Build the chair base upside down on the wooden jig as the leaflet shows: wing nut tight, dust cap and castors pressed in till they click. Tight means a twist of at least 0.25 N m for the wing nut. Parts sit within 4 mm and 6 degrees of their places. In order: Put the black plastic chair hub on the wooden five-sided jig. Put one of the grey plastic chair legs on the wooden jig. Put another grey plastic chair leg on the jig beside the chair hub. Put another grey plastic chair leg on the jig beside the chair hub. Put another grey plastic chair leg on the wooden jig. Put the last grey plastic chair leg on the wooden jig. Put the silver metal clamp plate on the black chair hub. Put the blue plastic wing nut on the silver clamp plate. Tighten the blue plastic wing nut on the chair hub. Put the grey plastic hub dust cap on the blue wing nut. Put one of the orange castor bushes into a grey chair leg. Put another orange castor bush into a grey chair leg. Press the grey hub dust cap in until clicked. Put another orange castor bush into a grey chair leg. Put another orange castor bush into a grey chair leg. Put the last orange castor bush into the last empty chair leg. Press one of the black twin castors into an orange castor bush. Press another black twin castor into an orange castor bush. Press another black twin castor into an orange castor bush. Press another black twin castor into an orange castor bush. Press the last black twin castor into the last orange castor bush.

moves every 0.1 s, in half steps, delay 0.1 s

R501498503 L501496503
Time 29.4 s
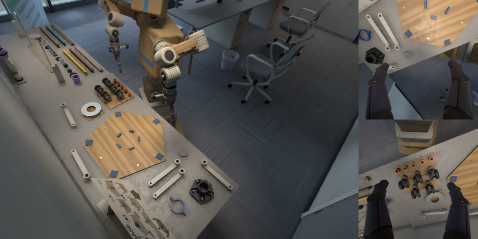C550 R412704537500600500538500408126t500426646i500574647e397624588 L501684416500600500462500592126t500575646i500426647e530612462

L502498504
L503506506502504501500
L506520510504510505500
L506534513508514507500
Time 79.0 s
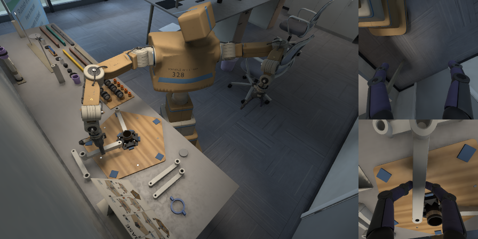C550 R415742391501600500452500587019t500483645i500518646e409655441 L639720473500600500597500525126t500575646i500426647e662640519

R561494494500422500500
R561502494498420499500
R556512496498428499500
R546520497498440499500
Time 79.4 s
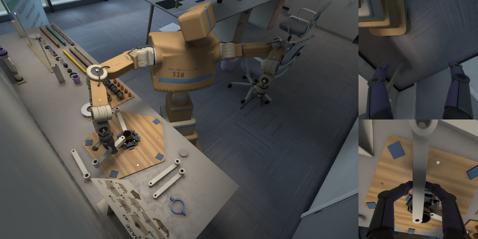C550 R427741389500600500412500548019t500483645i500518646e414653437 L639720473500600500597500525126t500575646i500426647e662640519

R531526499500460500500
R513526501500480500500
R506514501t500533481i500452466
hold
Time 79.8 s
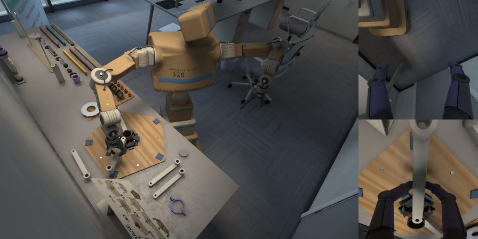C550 R434747388500600500402500517019t500483645i500518646e418655434 L639720473500600500597500525126t500575646i500426647e662640519

hold
hold
hold
hold
hold
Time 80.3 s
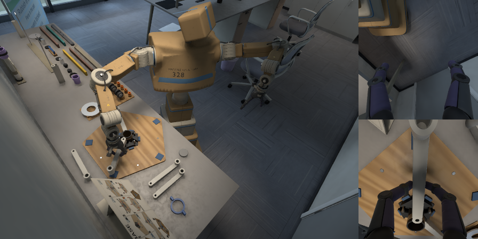C550 R434748388500600500401500517019t500483645i500518646e418655434 L639720473500600500597500525126t500575646i500426647e662640519

R503500499498498503500
R505502499497498505500
R504504500
R502506501499500502500
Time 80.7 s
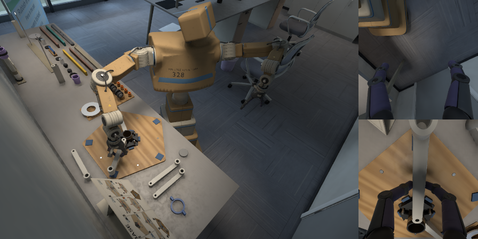C550 R435749387498600499401498516019t500483645i500518646e419656434 L639720473500600500597500525126t500575646i500426647e662640519

R499512502
R500516504
R501518503
R501518503
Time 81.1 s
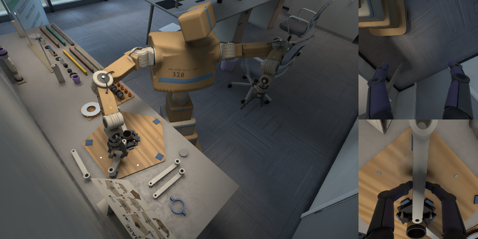C550 R435753387498600499401498516019t500483645i500518646e420657433 L639720473500600500597500525126t500575646i500426647e662640519

R499518502
R499516502
R501514503
R501510503
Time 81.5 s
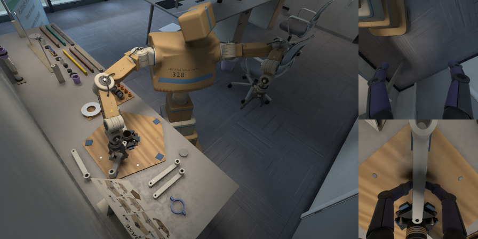C550 R435757387498600499401498516019t500483645i500518646e421660433 L639720473500600500597500525126t500575646i500426647e662640519

R499504502
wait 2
Rt500526487i500461477
Rt500509497i500485495
Rt500499500i500501500
Rt500497500i500503500
Rt500495500i500504500
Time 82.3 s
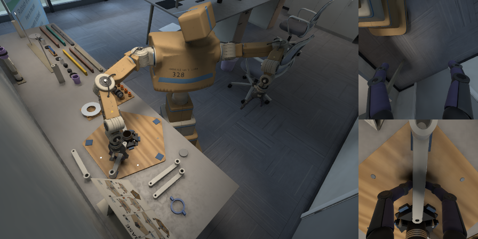C550 R435758387498600499401498516021t500482645i500520646e421661432 L639720473500600500597500525126t500575646i500426647e662640519

Rt500487500i500512500
Rt500487500
R501496503t500491500i500508500
R501494503t500498501i500502500
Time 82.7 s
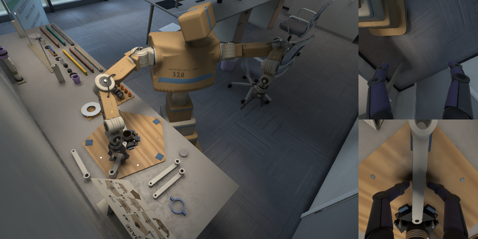C550 R435759387497600499401498516037t500473645i500527647e421661432 L639720473500600500597500525126t500575646i500426647e662640519

R499478502500504500500
R496460502498510499500
R489454503497530501500
R481458500497554501500
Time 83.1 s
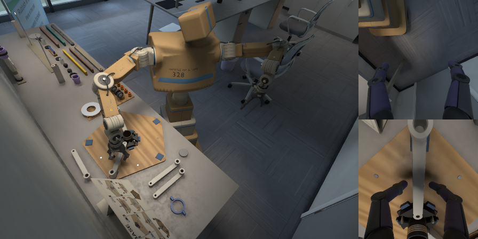C550 R435754387498600498402498520046t500468646i500531647e420659433 L639720473500600500597500525126t500575646i500426647e662640519

R476466497497572501500
R472476497495582501500
R470480496495588501500
R470484496494590499500
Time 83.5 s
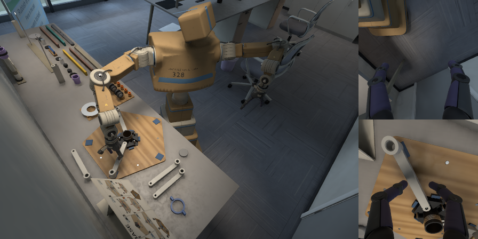C550 R430747386496600497425499566046t500468646i500531647e416657435 L639720473500600500597500525126t500575646i500426647e662640519

R470488499493590500500e496498502
R470488499493590500500e501492503
R470488496491592499500e501494503
R470492496491590499500e497498498
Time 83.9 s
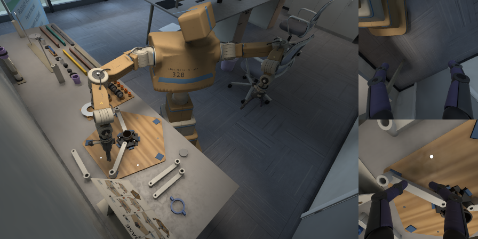C550 R423744385494600495484503599046t500468646i500531647e414656437 L639720473500600500597500525126t500575646i500426647e662640519

R469494498489590498500e496496502
R472492497490590497500e496502500
R472494497490588497500e498508499
R469496498489590496500e496504502
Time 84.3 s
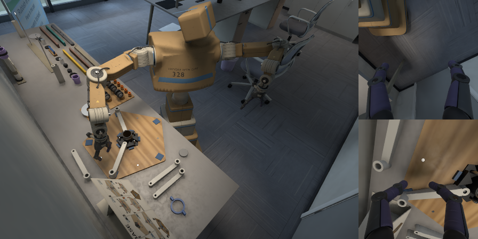C550 R416743384491599493550510586046t500468646i500531647e413656438 L639720473500600500597500525126t500575646i500426647e662640519

R472494497488588497500e501502503
R472496497489590496500e500506496
R470498499487590495500e497510501
R472496497487588495500
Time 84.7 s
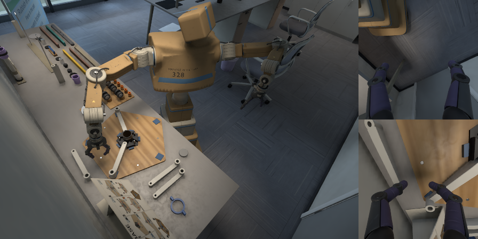C550 R410743383489599492593513534046t500468646i500531647e412657439 L639720473500600500597500525126t500575646i500426647e662640519

R469498498487588495500
R472498497487588495500
R472496497485588494500
R472498497483588493500
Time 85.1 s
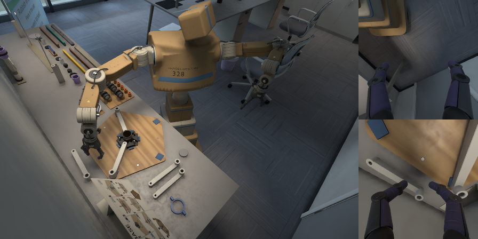C550 R403743381487599490594509466046t500468646i500531647e411659439 L639720473500600500597500525126t500575646i500426647e662640519

R469498498483590493500
R469498498483588493500
R472500497483586493500
R472502497483588493500
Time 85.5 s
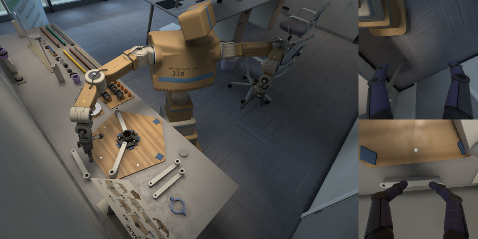C550 R396743380485598488552497414046t500468646i500531647e410662440 L639720473500600500597500525126t500575646i500426647e662640519

R472502497482588492500
R472502497482586492500
R470506499480588491500
R473508498480584491500
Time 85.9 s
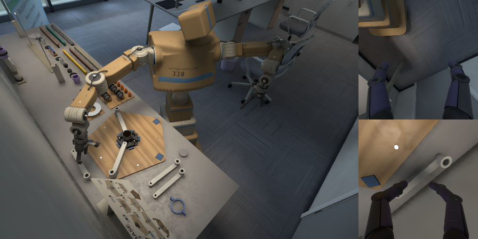C550 R390744379483598486495485401046t500468646i500531647e411664439 L639720473500600500597500525126t500575646i500426647e662640519

R476510497482574492500
R479512499486562492500
R486516501490544494500
R493518500492528498500e508512491
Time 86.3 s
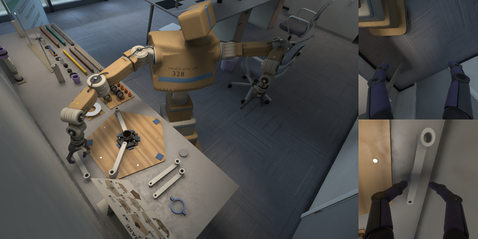C550 R384748378481597484435475428046t500468646i500531647e414667438 L639720473500600500597500525126t500575646i500426647e662640519

R496510502496512500500e502510497
R500500504498504499500e503504495
hold
hold
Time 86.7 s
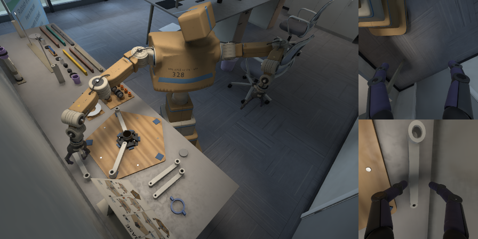C550 R382750378480597483425474438046t500468646i500531647e414669437 L639720473500600500597500525126t500575646i500426647e662640519

hold
hold
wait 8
R503510506t500506500i500495500
R504526509
